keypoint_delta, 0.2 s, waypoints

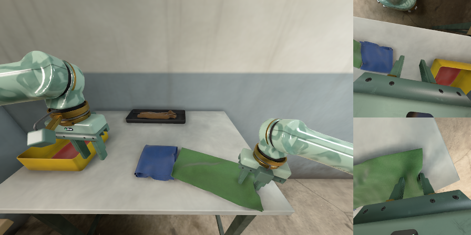R 240 390 220, -5 100 2, 92 5 -39, 39. L -233 262 229, 0 100 0, -100 0 9, 41. Base. Head 0 32. Camera 1243, 0 52 85, 100 0 0

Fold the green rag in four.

R498502501501499500492501504 L500500501 B500500500 E499500
